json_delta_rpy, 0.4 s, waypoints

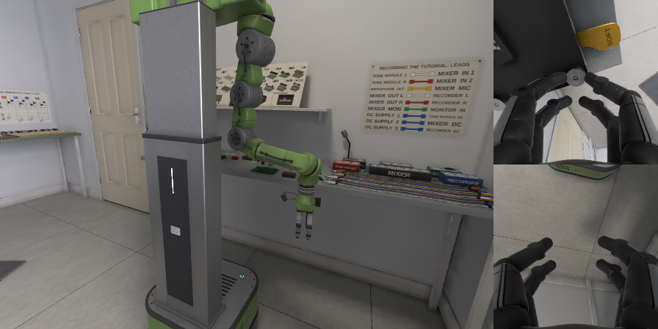R 36 -434 660, 0 0 -100, 98 22 0, 60, tips 18 -38 147, 18 38 147, -18 38 147, -18 -38 147. L 356 670 867, 2 6 -100, -92 39 0, 21, tips 19 18 147, 18 -19 147, -18 -12 145, -18 12 144. Base. Camera -763 -577 1107, 87 42 -24, 44 -90 2

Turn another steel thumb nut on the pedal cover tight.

{"right": {"position": {"x": 0.1, "y": 0.0, "z": -0.1}, "rotation": {"roll": -0.3, "pitch": 0.3, "yaw": 0.0}, "thumb": {"thumb_x": 0.0, "thumb_y": -0.4, "thumb_z": 0.0}, "index": {"index_x": 0.0, "index_y": 0.3, "index_z": 0.0}, "middle": {"middle_x": 0.0, "middle_y": 0.3, "middle_z": 0.0}, "ring": {"ring_x": 0.0, "ring_y": -0.3, "ring_z": 0.0}}, "left": {"position": {"x": 10.3, "y": -11.4, "z": -0.2}, "rotation": {"roll": -0.2, "pitch": 0.0, "yaw": -51.8}, "grip": 0.05, "thumb": {"thumb_x": 0.0, "thumb_y": -5.1, "thumb_z": -2.0}, "index": {"index_x": 0.0, "index_y": 10.8, "index_z": -4.0}, "middle": {"middle_x": 0.0, "middle_y": 0.7, "middle_z": -1.2}, "ring": {"ring_x": 0.0, "ring_y": -1.4, "ring_z": -0.5}}, "base": {"forward": 0.4, "left": -0.5, "turn_left": 0.0}}
